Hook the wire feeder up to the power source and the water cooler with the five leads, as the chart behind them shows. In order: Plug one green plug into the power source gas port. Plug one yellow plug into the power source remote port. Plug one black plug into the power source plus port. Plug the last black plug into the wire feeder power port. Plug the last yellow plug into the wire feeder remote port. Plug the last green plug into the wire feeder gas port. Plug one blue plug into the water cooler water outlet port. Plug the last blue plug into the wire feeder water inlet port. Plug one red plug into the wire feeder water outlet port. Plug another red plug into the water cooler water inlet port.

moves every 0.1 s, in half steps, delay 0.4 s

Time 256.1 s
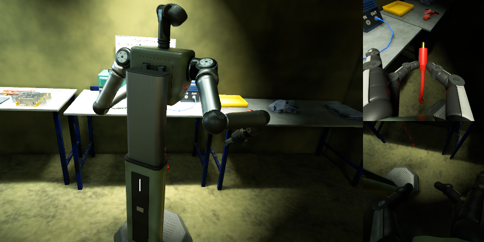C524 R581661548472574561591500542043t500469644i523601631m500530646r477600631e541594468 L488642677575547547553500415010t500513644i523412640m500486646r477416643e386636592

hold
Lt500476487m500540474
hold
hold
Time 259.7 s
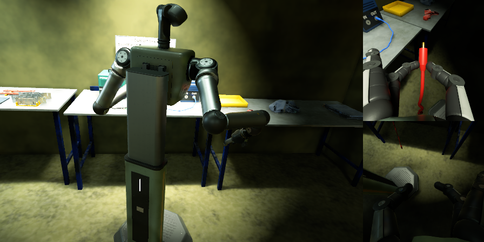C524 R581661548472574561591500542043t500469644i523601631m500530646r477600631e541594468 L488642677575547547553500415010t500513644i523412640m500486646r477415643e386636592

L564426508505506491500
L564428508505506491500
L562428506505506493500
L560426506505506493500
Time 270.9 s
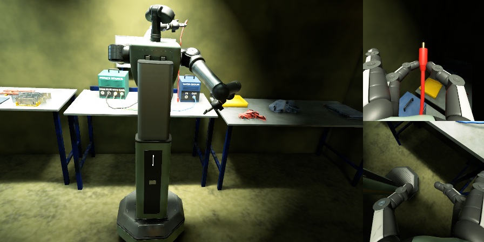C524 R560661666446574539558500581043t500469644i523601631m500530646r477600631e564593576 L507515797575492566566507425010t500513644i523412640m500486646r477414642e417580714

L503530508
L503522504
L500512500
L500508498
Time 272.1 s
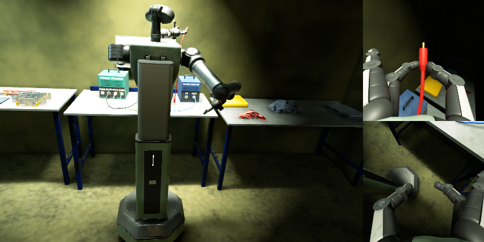C524 R560661666446574539558500581043t500469644i523601631m500530646r477600631e564594576 L510529802575492566566506425010t500513644i523412640m500486646r477414642e418587712

hold
hold
hold
hold
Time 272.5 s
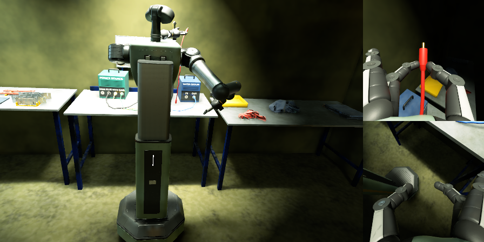C524 R560661666446574539558500581043t500469644i523601631m500530646r477600631e564594576 L510531802575492566566507425010t500513644i523412640m500486646r477414642e418588712

hold
L493496497
hold
hold
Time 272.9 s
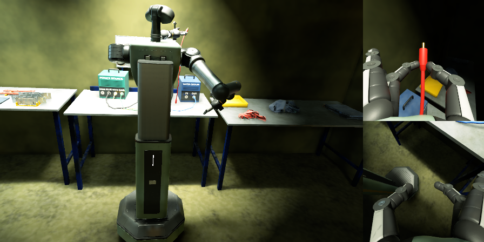C524 R560661666446574539558500581043t500469644i523601631m500530646r477600631e564594576 L510531803575492566566507425010t500513644i523412640m500486646r477414642e418588712

hold
hold
hold
L487510474498502502500
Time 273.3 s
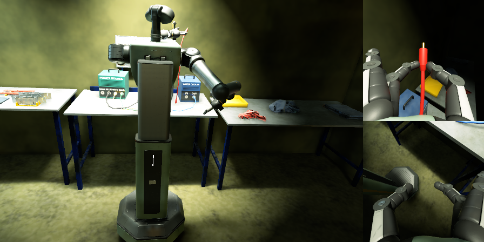C524 R560661666446574539558500581043t500469644i523601631m500530646r477600631e564594576 L510531803575492566566506425010t500513644i523412640m500486646r477414642e418588712

L478524451498506502500e474536490
L470528444498506502500
L470528444499506504500
L475528445497506505500
L477528445496506503500
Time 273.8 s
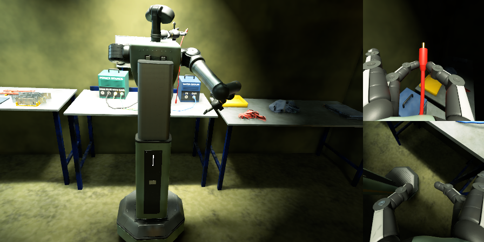C524 R560661666446574539558500581043t500469644i523601631m500530646r477600631e564593576 L508533799576493565565507425010t500513644i523412640m500486646r477414642e417589711

L475526447497506505500
L473528448499508504500
L473528446499508504500
L473528446496506503500e471526485
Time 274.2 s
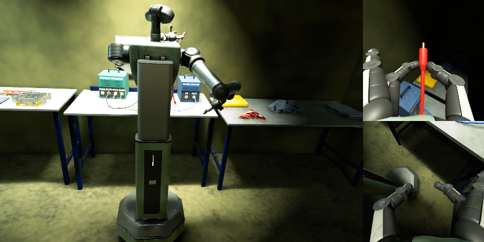C524 R560661666446574539558500581043t500469644i523601631m500530646r477600631e564593576 L502540786579496562562507422010t500513644i523412640m500486646r477414642e410601707

L475526445496506503500
L475528447497506505500
L475530449497506505500
L475530447499508504500
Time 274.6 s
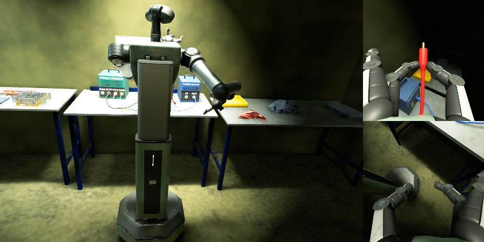C524 R560661666446574539558500581043t500469644i523601631m500530646r477600631e564593576 L498546776581499558558507419010t500513644i523412640m500486646r477414642e406606704

L475532447499508504500
L475532449497506505500
L477532449496506503500
L477534449498506502500
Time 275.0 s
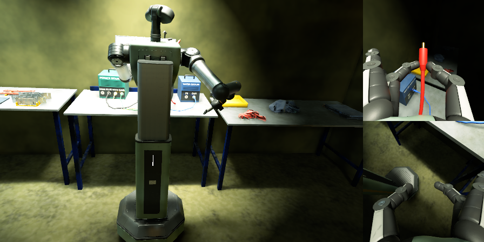C524 R560661666446574539558500581043t500469644i523601631m500530646r477600631e564594576 L492554764584503554554507416010t500513644i523412640m500486646r477414642e398614699

L478536451499506504500
L478536451499506504500
L478538451499506504500
L476536451499506504500
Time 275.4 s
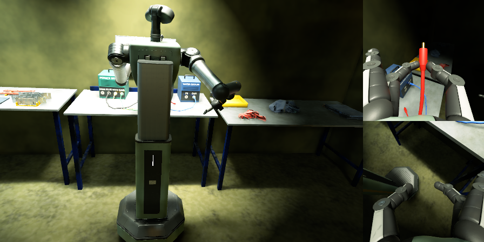C524 R560661666446574539558500581043t500469644i523601631m500530646r477600631e564594576 L487562753586506551550507414010t500513644i523412640m500486646r477414642e392620693

L478536451498506502500
L478538451496506503500
L478538451497506505500
L478538451499506504500
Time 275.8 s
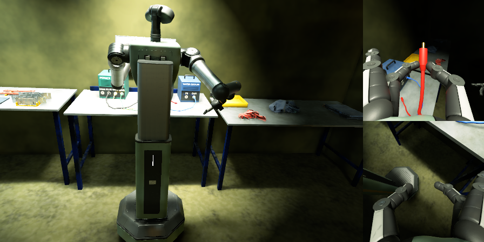C524 R560661666446574539558500581043t500469644i523601631m500530646r477600631e564594576 L483570743588509547547508412010t500513644i523412640m500486646r477414642e386625685

L478536451499506504500
L478538451499504504500
L478538451498504502500
L478536453498506502500
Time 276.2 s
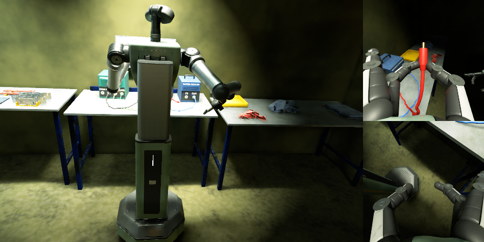C524 R560661666446574539558500581043t500469644i523601631m500530646r477600631e564594576 L478579733589513543543507410010t500513644i523412640m500486646r477414642e380630676

L476536453499506504500
L478534455499506504500
L487522470498504502500
hold
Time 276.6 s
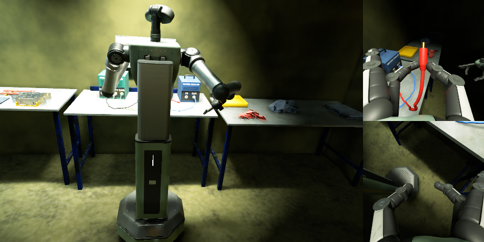C524 R560661666446574539558500581043t500469644i523601631m500530646r477600631e564594576 L474588723590515540540507408010t500513644i523412640m500486646r477414642e374634664

hold
hold
hold
hold
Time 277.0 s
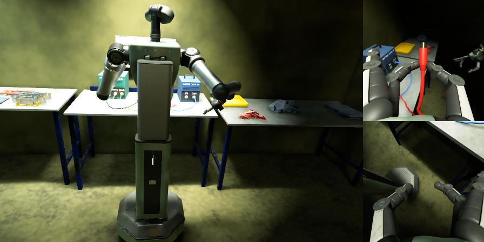C524 R560661666446574539558500581043t500469644i523601631m500530646r477600631e564594576 L471593717591517538537507407010t500513644i523412640m500486646r477414642e370635657

L498500500
hold
hold
hold
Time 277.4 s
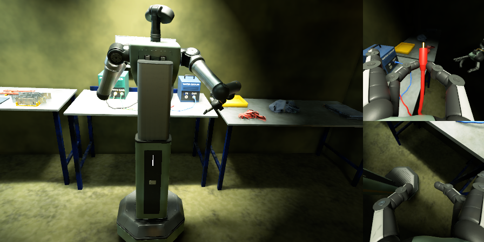C524 R560661666446574539558500581043t500469644i523601631m500530646r477600631e564594576 L471593717591517538537507407010t500513644i523412640m500486646r477414642e370635657

R487502541502506500500t500503500i500502498m500497500r500502498
R474504585502510500500i500501499m500496500e530524534
R466504603502512500500t500511498i500499501m500483496r500500499e540524544
R468504601502512500500t500501500i500502498m500499500r500503497e531538550
R468504601502512500500t500505499i500502498m500494499r500503497
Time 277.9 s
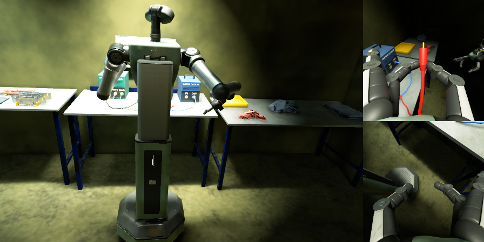C524 R560661667446574540559500581043t500469644i523601631m500530646r477600631e564596578 L471593717591517538537507407010t500513644i523412640m500486646r477414642e370635657

R468504601502514500500t500498501i500503497m500506502
R468504599504514499500t500498501i500503497
R468504599504512499500
R468504599502512500500i500504496
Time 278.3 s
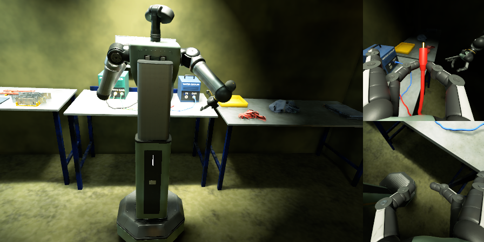C524 R553662690449574545565499576029t500475644i523600631m500521645r477598633e572604589 L471593717591517538537507407010t500513644i523412640m500486646r477414642e370635657

R470504600502514500500
R470504598502514498500
R470504598504512497500
R467502597504512499500
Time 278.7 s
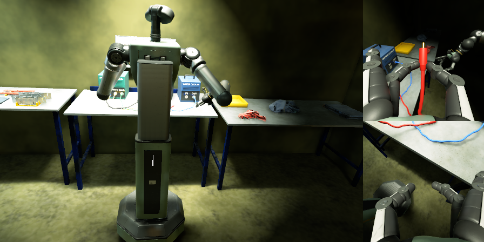C524 R547663709453573550571498570033t500473645i523600632m500525646r477598633e576612601 L471593717591517538537507407010t500513644i523412640m500486646r477414642e370635657

R468504599502514500500
R470504598502514500500
R470504598504512499500
R468504599504512499500
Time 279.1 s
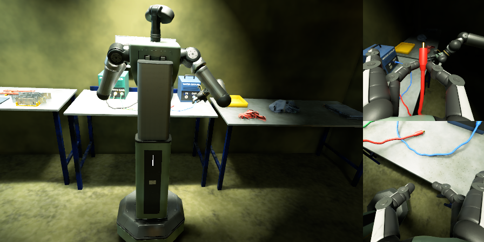C524 R540665735459572555578497562035t500473645i523600631m500525646r477598633e578622624 L471593717591517538537507407010t500513644i523412640m500486646r477414642e370635657

R466504599502514500500
R459506592502514500500
R451510581504516499500
R450512555504524497500
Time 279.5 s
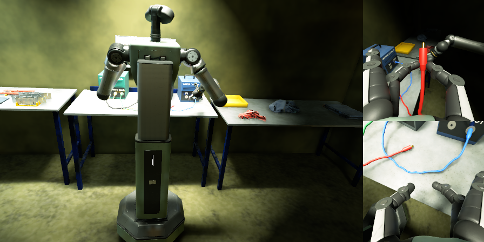C524 R534666757464571560584496554035t500473645i523600631m500525646r477598633e574628644 L471593717591517538537507407010t500513644i523412640m500486646r477414642e370635657

R452512526502532498500
R450510506500536500500r500506494
R451510496500538500500
R448512490502538498500r500504496
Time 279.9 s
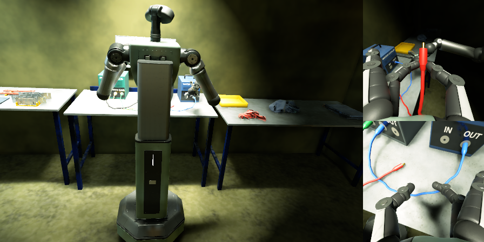C524 R525668777472571565590495544035t500473645i523600631m500525646r477598633e564634658 L471593718591517538537507407010t500513644i523412640m500486646r477414642e370635657

R445514487502538498500r500504496
R444516483500538498500
R446516483500538498500r500504496
R449514484502538500500
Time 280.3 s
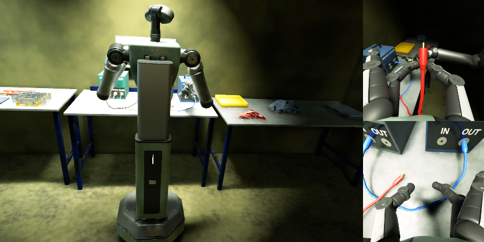C524 R514671780490571570598495519035t500473645i523600631m500525646r477599632e554639657 L471593717591517538537507407010t500513644i523412640m500486646r477414642e370635657

R447516485502540500500e484458622
R446516483500540498500e461454628
R447514485500538498500r500504496e437456618
R443512485500538500500e419462597
